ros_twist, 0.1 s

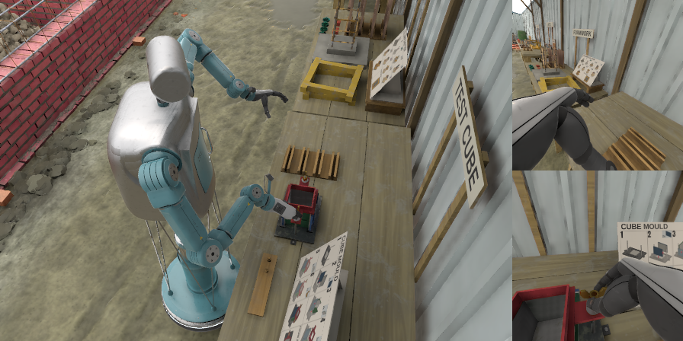R 464 -84 171, 44 45 -78, 71 -71 -1, 4, tips 16 38 124, 15 70 125, 6 45 64. L 418 435 275, 63 -44 -64, -58 -82 0, 96, tips 15 26 115, 21 -119 116, 4 -120 117. Base. Camera 329 -1013 1421, -1 68 -73, 100 -1 -2

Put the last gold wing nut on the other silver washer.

right_twist: {linear: {x: 0.006, y: -0.001, z: -0.018}, angular: {x: 0.00, y: 0.00, z: 0.00}}
right_gripper: {position: 0.000}
right_thumb: {thumb_x: 0.000, thumb_y: 0.000, thumb_z: 0.000}
right_index: {index_x: 0.000, index_y: 0.000, index_z: 0.000}
right_middle: {middle_x: 0.000, middle_y: 0.000, middle_z: 0.000}
left_twist: {linear: {x: 0.000, y: 0.000, z: 0.000}, angular: {x: 0.00, y: 0.00, z: 0.00}}
left_gripper: {position: 0.096}
left_thumb: {thumb_x: 0.000, thumb_y: 0.000, thumb_z: 0.000}
left_index: {index_x: 0.000, index_y: 0.000, index_z: 0.000}
left_middle: {middle_x: 0.000, middle_y: 0.000, middle_z: 0.000}
cmd_vel: {linear: {x: 0.000, y: 0.000}, angular: {z: 0.00}}
